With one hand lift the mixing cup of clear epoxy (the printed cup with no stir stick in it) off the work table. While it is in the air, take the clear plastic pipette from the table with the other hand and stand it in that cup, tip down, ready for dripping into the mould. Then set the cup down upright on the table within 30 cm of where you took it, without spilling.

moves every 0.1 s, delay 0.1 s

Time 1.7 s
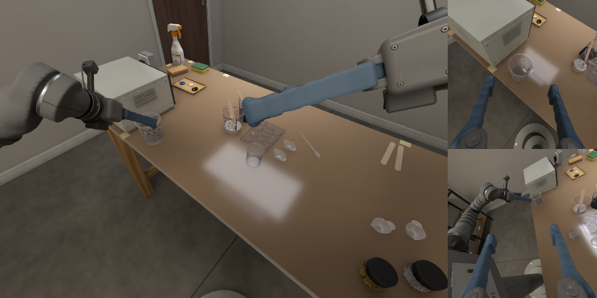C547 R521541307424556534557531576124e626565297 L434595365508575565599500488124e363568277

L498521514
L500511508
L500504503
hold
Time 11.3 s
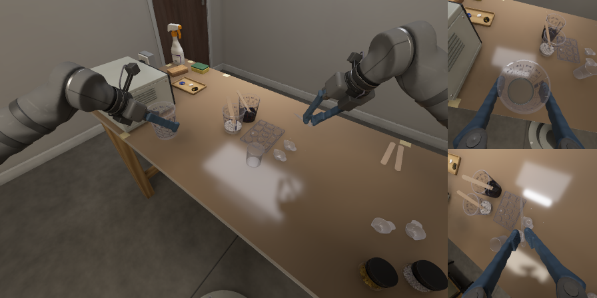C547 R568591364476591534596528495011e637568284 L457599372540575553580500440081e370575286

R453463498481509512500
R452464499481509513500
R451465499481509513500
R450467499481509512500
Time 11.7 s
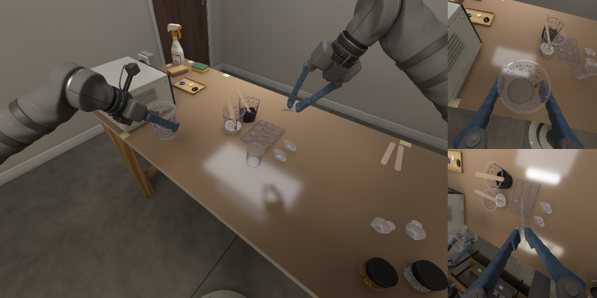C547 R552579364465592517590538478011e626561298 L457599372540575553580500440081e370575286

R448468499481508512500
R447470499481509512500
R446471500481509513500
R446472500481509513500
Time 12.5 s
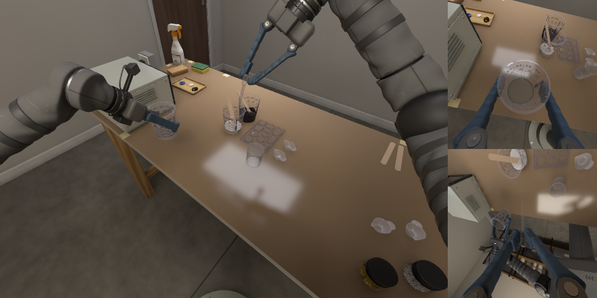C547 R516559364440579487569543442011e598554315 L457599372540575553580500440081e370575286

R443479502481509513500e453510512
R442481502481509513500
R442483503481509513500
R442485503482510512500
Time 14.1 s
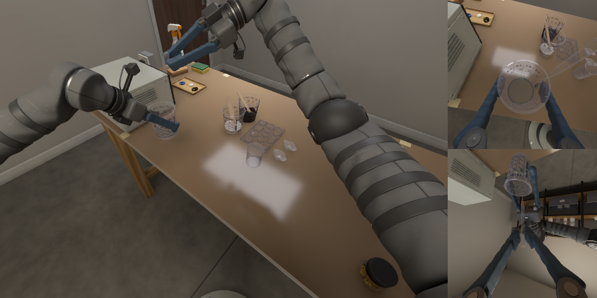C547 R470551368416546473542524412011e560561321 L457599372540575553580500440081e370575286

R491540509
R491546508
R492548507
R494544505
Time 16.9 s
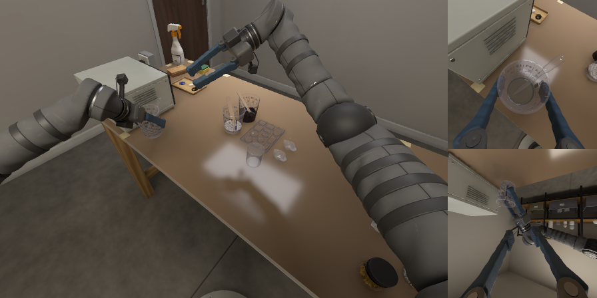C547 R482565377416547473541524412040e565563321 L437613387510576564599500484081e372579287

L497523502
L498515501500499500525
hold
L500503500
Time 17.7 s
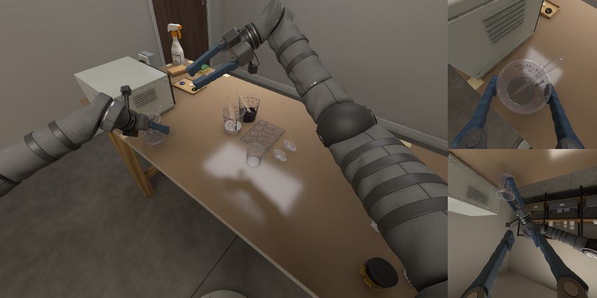C547 R482565377416547473541524412040e565563321 L436621388507576565599500489106e374583286

hold
R500500500500500500540 L499492493500500500511
R500500500500500500540 L498482484500500500518
R500500499500500500540 L497468473
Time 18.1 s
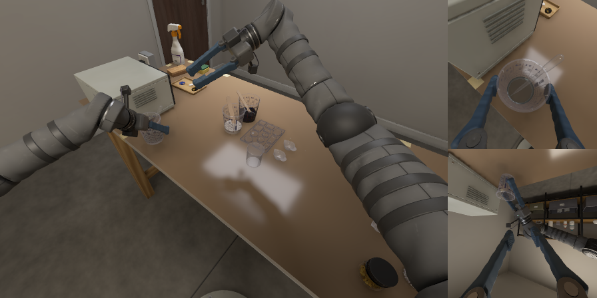C547 R482565377416547473541524412040e565563321 L436620387507576565599500489106e374583286

R500500499500500500540 L496460466
R501500500500500500540 L496455461
R500500500500500500540 L496454460
R500500500500500500540 L496458464
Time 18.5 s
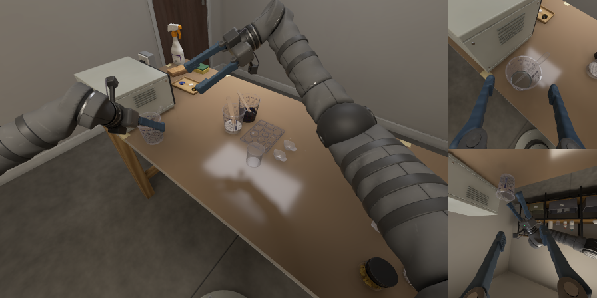C547 R482565377416547473541524412082e565563321 L434607376507575565599500489124e368577282

R500500500500500500533 L497466470
L498479481
hold
L500497497
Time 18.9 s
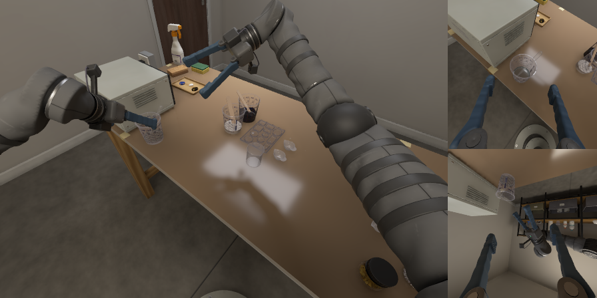C547 R482565377416547473541524412124e565563321 L433596367507576565599500489124e364570277

hold
hold
hold
hold
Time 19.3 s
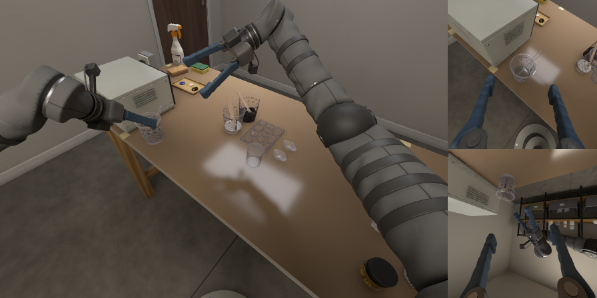C547 R482565377416547473541524412124e565563321 L433596366507576565599500489124e364569277

hold
hold
hold
hold
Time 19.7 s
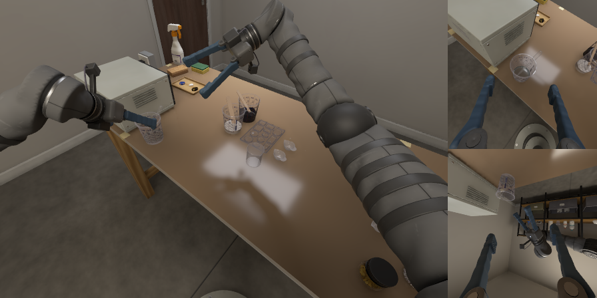C547 R482565377416547473541524412124e565563321 L433596366507576565599500489124e364569277

hold
hold
hold
hold
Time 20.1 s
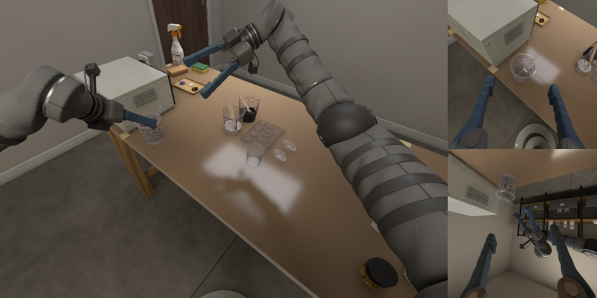C547 R482565377416547473541524412124e565563321 L433596366507576565599500489124e364569277

hold
hold
hold
hold
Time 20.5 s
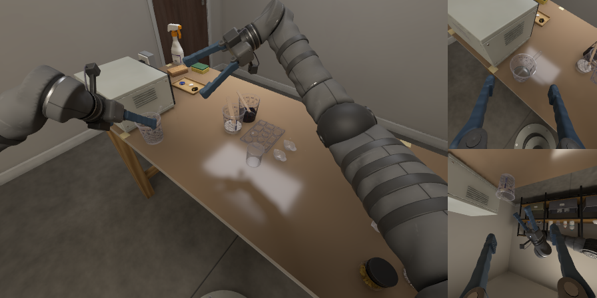C547 R482565377416547473541524412124e565563321 L433596366507576565599500489124e364569277

done
